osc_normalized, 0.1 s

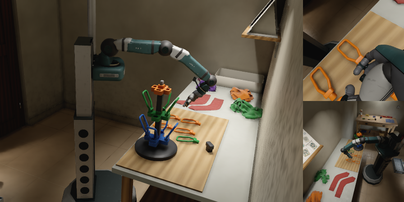R 543 -113 991, -68 -47 -56, -3 78 -62, 14, tips 17 27 106, 17 68 107, 6 43 74. Base. Camera 64 -1761 1727, 14 91 -39, 99 -13 7

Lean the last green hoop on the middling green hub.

[-0.009, -0.034, -0.013, -0.098, 0.020, -0.184, 0.71, 0.000, 0.000, 0.000, 0.000, 0.000, 0.000, 0.000, 0.000, 0.000, 0.000, 0.000, 0.000]
